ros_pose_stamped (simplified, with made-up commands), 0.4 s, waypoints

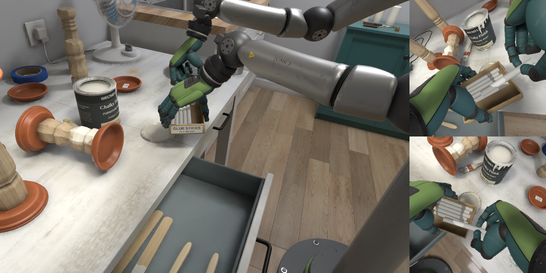R 681 -155 247, -36 34 -87, 93 3 -37, 0, tips 17 35 106, 19 55 108, 6 45 63, -10 42 56, -22 42 51. L 689 -59 213, -4 -15 -99, -100 -7 5, 86, tips 15 4 125, 22 -97 126, 4 -96 125, -12 -96 122, -28 -98 105. Camera 672 542 586, -5 -81 -58, -100 1 8
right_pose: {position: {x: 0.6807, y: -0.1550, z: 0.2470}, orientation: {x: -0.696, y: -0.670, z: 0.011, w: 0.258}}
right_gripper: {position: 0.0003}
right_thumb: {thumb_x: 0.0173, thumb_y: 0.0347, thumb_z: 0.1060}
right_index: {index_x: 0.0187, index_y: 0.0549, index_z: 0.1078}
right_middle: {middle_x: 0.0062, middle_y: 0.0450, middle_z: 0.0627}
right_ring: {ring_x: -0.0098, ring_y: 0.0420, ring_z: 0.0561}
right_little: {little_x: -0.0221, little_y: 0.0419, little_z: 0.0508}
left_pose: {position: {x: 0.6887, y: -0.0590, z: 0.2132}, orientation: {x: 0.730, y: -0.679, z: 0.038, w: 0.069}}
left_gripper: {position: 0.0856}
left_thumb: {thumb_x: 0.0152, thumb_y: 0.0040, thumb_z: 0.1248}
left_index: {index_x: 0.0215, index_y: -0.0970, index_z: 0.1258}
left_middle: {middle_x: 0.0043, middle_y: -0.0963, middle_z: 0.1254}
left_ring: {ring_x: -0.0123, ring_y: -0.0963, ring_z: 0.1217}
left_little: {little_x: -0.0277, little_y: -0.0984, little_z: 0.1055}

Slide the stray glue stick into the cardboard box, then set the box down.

right_pose: {position: {x: 0.6799, y: -0.1435, z: 0.2386}, orientation: {x: -0.701, y: -0.667, z: 0.011, w: 0.252}}
right_gripper: {position: 0.0000}
right_thumb: {thumb_x: 0.0182, thumb_y: 0.0390, thumb_z: 0.1034}
right_index: {index_x: 0.0197, index_y: 0.0499, index_z: 0.1049}
right_middle: {middle_x: 0.0062, middle_y: 0.0448, middle_z: 0.0632}
right_ring: {ring_x: -0.0099, ring_y: 0.0415, ring_z: 0.0567}
right_little: {little_x: -0.0217, little_y: 0.0417, little_z: 0.0511}
left_pose: {position: {x: 0.6887, y: -0.0590, z: 0.2132}, orientation: {x: 0.731, y: -0.678, z: 0.038, w: 0.069}}
left_gripper: {position: 0.0711}
left_thumb: {thumb_x: 0.0151, thumb_y: -0.0128, thumb_z: 0.1267}
left_index: {index_x: 0.0210, index_y: -0.0893, index_z: 0.1273}
left_middle: {middle_x: 0.0043, middle_y: -0.0908, middle_z: 0.1254}
left_ring: {ring_x: -0.0122, ring_y: -0.0931, ring_z: 0.1220}
left_little: {little_x: -0.0276, little_y: -0.0982, little_z: 0.1057}
